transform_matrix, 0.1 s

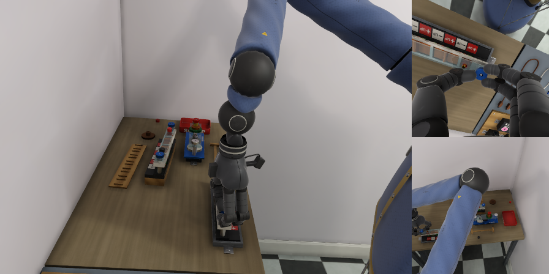R 497 123 82, -1 0 -100, -73 68 0, 11, tips 0 -19 158, 15 15 160, -15 13 160. Base. Camera 265 726 611, 40 -80 -45, -87 -48 8
matrix: -0.683 -0.731 -0.006 0.497 -0.731 0.683 -0.002 0.123 0.006 0.003 -1.000 0.082; gripper: 0.011; thumb: 0.000 -0.019 0.158; index: 0.015 0.015 0.160; middle: -0.015 0.013 0.160
base: 0.000 0.000 0.000

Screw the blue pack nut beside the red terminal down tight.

matrix: -0.917 -0.398 -0.007 0.497 -0.398 0.917 0.002 0.122 0.006 0.004 -1.000 0.082; gripper: 0.000; thumb: 0.000 -0.012 0.155; index: 0.015 0.007 0.156; middle: -0.015 0.006 0.157
